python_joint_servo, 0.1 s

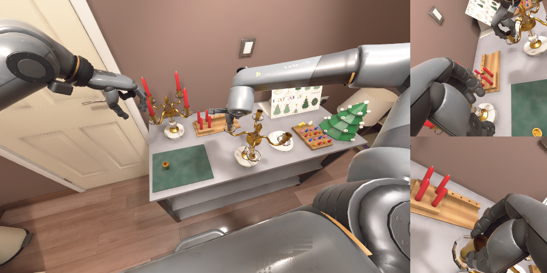R joints 101 84 -107 119 -119 64 -93, 523 -249 246, 0 -6 -100, 93 -38 2, 20, tips 17 28 123, 25 64 124, 6 66 124, -14 43 56. L joints 64 75 -40 125 100 -67 4, 509 102 410, 2 -1 -100, -48 88 -1, 39, tips 17 -19 124, 26 -75 125, 6 -75 125, -13 -40 67. Torso joints 714. Base. Head -16 50. Camera 124 -21 684, 62 -18 -77, -27 -96 0
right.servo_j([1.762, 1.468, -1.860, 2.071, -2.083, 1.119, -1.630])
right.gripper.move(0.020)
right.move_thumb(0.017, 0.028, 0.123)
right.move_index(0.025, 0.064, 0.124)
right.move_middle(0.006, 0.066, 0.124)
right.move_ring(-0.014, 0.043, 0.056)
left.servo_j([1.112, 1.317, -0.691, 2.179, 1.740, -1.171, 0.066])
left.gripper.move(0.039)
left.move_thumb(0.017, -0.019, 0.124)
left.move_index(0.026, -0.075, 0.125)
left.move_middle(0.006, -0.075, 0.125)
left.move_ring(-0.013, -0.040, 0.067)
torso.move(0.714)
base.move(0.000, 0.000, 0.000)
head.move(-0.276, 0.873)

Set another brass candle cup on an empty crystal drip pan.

right.gripper.move(0.005)
right.move_thumb(0.017, 0.035, 0.122)
right.move_index(0.025, 0.061, 0.123)
right.move_middle(0.006, 0.062, 0.123)
right.move_ring(-0.013, 0.043, 0.056)
left.move_ring(-0.013, -0.041, 0.067)
head.move(-0.278, 0.873)
